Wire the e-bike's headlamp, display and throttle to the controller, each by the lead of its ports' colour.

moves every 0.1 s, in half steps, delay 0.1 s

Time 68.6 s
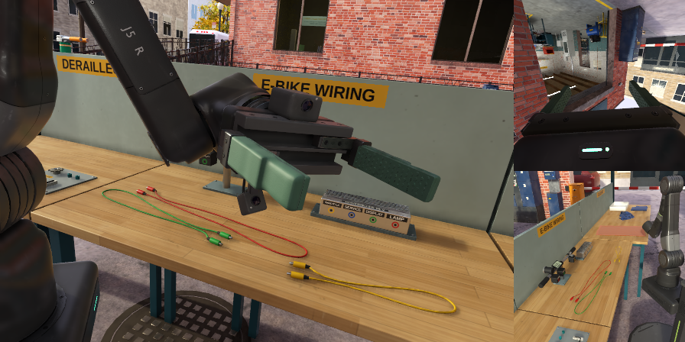C518 R519519296546507411588508546110e445438339

hold
B500499503
B501497511
B502494521
R500500500 B503491532
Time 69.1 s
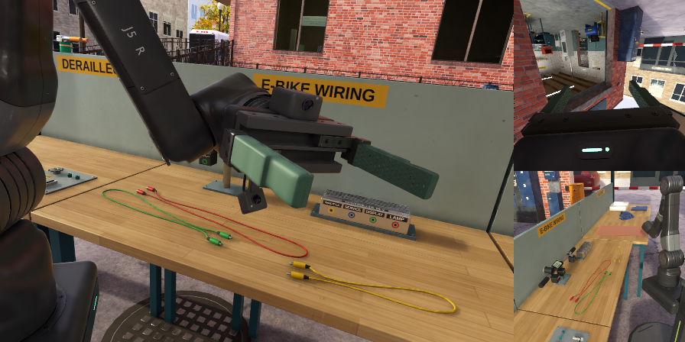C518 R521519299549507413587508549110e446438339

B504489542
B505486552
B506484560
B507482567
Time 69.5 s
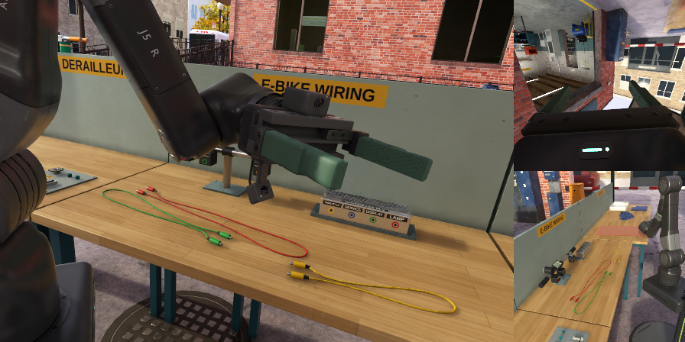C518 R528519311561507421579508561110e448438341

B507481572
B508480576
B508479579
B508479581
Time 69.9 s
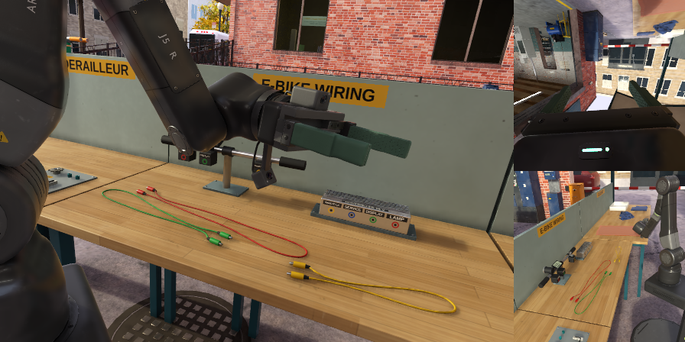C518 R536519333577507437563508577110e451438343

B508479580
B508479578
B508480575
B508481571
